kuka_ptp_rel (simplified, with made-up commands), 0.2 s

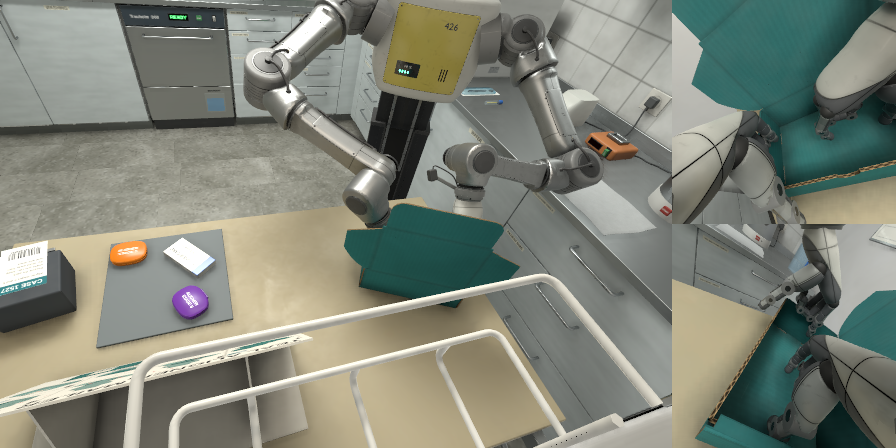R joints 71 37 -84 93 90 -39 -20, 626 4 17, 1 0 -100, 10 99 0, 45, tips 12 10 133, 16 95 134, 7 47 80, -11 44 71. L joints 45 39 -60 118 27 -98 89, 588 124 54, -9 -4 -100, -96 -26 9, 74, tips 9 10 133, 12 -115 132, 6 -46 79, -11 -43 70. Torso joints 808. Base. Camera 1180 -130 686, -70 -3 -72, -16 98 12

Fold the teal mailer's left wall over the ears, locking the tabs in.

R: GRIP(44.6)
R: SET_index({index_x 0.2, index_y -1.2, index_z 0.9})
L: PTP_REL {A1 1.66, A2 -1.30, A3 -2.51, A4 -1.31, A5 -1.35, A6 -3.59, A7 -0.43}
L: GRIP(78.1)
L: SET_index({index_x 1.9, index_y -0.1, index_z 0.4})
L: SET_middle({middle_x -0.6, middle_y -1.0, middle_z 0.0})
L: SET_ring({ring_x 0.2, ring_y -0.3, ring_z 1.0})
